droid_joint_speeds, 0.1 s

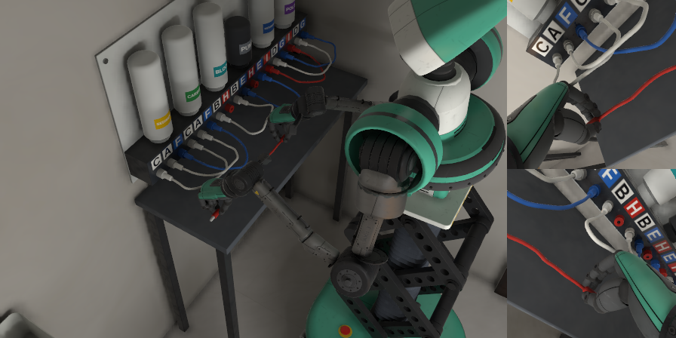R joints 23 12 -48 114 -10 -95 42, 433 -14 74, 3 -11 -99, 100 4 2, 6, tips 15 35 125, 23 55 126, 7 56 126, -10 42 56, -22 42 51. L joints -4 22 9 125 18 -79 2, 432 314 75, 2 9 -100, -100 2 -2, 6, tips 15 -35 124, 24 -56 126, 6 -57 126, -10 -43 56, -22 -42 51. Torso joints 294. Base. Camera -204 1028 1241, 40 -56 -73, -83 -55 -3

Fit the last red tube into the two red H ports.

[-0.30, 0.62, 0.01, 0.88, 0.50, 0.32, -0.56, 1.00, 0.000, 0.000, 0.000, 0.000, 0.000, 0.000, 0.000, 0.000, 0.000, 0.000, 0.000, 0.000, 0.000, 0.000, 0.000, -0.67, 0.20, 0.47, 0.56, 1.04, 0.18, -0.76, 1.00, 0.000, 0.000, 0.000, 0.000, 0.000, 0.000, 0.000, 0.000, 0.000, 0.000, 0.000, 0.000, 0.000, 0.000, 0.000, 0.000, 0.000, 0.000, 0.00]
